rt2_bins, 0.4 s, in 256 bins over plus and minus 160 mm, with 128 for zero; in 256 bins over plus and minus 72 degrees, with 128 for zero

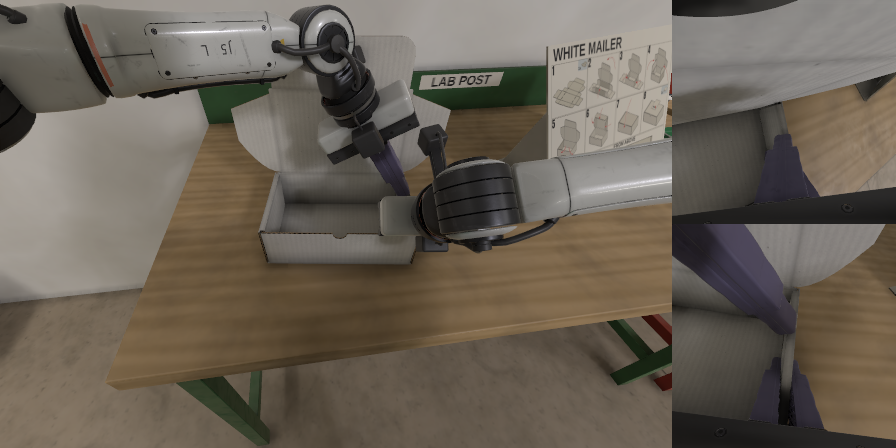R 502 -123 26, 64 -1 -77, 0 -100 1, 10. L 534 -111 88, 13 -51 -85, -6 -86 50, 0. Base. Head 0 45. Camera 148 1 383, 71 0 -71, 0 -100 0

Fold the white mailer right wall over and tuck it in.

0 128 128 129 128 128 128 204 126 167 168 141 137 129 225 128 128 128 128 128
